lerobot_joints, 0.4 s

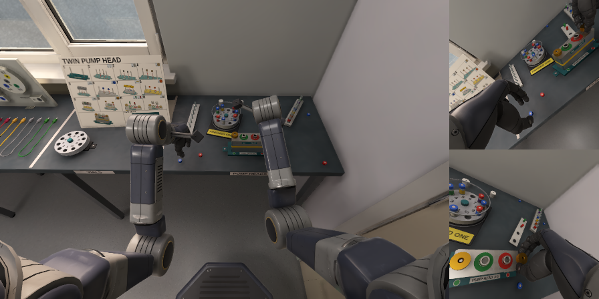R joints -18 38 7 80 -28 -88 35, 601 -155 102, 0 1 -100, 86 -51 0, 18, tips 15 30 124, 24 63 125, 6 64 125, -10 40 61, -21 39 55. L joints -14 25 8 108 -3 -97 -3, 503 141 133, -1 1 -100, -99 13 1, 31, tips 15 -24 124, 24 -70 125, 6 -70 125, -10 -40 66, -21 -39 59. Torso joints 582. Base. Head 0 52. Camera 109 0 636, 61 0 -79, 0 -100 0
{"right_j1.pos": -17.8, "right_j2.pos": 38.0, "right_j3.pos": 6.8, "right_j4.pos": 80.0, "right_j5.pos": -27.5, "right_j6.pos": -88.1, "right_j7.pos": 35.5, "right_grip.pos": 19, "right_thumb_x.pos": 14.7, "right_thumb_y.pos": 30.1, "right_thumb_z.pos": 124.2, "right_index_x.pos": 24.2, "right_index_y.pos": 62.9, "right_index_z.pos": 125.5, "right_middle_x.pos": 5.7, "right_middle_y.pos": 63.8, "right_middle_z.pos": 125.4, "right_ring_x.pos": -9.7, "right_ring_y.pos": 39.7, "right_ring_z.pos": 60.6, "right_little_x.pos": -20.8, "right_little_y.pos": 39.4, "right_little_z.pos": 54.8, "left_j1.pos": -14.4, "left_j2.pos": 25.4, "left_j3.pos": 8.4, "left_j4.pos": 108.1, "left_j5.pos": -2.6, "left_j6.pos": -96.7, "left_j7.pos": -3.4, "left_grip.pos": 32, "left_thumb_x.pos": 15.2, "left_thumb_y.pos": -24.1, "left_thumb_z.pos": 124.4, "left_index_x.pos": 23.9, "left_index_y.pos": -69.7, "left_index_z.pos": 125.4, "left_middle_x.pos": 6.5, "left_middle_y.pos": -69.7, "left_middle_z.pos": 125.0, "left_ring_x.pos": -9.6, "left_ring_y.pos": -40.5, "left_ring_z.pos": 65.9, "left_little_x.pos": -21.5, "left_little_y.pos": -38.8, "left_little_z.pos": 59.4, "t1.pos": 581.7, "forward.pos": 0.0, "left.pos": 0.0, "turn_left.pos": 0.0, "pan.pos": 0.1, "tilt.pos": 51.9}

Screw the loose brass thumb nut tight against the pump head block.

{"right_j1.pos": -23.4, "right_j2.pos": 51.6, "right_j3.pos": 10.1, "right_j4.pos": 56.9, "right_j5.pos": -46.3, "right_j6.pos": -103.8, "right_j7.pos": 79.1, "right_grip.pos": 3, "right_thumb_x.pos": 16.2, "right_thumb_y.pos": 38.0, "right_thumb_z.pos": 122.2, "right_index_x.pos": 23.2, "right_index_y.pos": 57.9, "right_index_z.pos": 124.4, "right_middle_x.pos": 5.7, "right_middle_y.pos": 59.5, "right_middle_z.pos": 124.4, "right_ring_x.pos": -9.7, "right_ring_y.pos": 39.7, "right_ring_z.pos": 58.3, "right_little_x.pos": -21.1, "right_little_y.pos": 40.4, "right_little_z.pos": 52.1, "left_j1.pos": -14.4, "left_j2.pos": 25.4, "left_j3.pos": 8.4, "left_j4.pos": 108.2, "left_j5.pos": -2.6, "left_j6.pos": -96.7, "left_j7.pos": -3.4, "left_grip.pos": 32, "left_thumb_x.pos": 15.5, "left_thumb_y.pos": -23.9, "left_thumb_z.pos": 124.2, "left_index_x.pos": 24.0, "left_index_y.pos": -70.0, "left_index_z.pos": 125.7, "left_middle_x.pos": 6.5, "left_middle_y.pos": -69.6, "left_middle_z.pos": 124.9, "left_ring_x.pos": -10.2, "left_ring_y.pos": -39.8, "left_ring_z.pos": 65.6, "left_little_x.pos": -21.3, "left_little_y.pos": -38.8, "left_little_z.pos": 59.4, "t1.pos": 581.7, "forward.pos": 0.0, "left.pos": -0.1, "turn_left.pos": 0.0, "pan.pos": 0.1, "tilt.pos": 51.9}
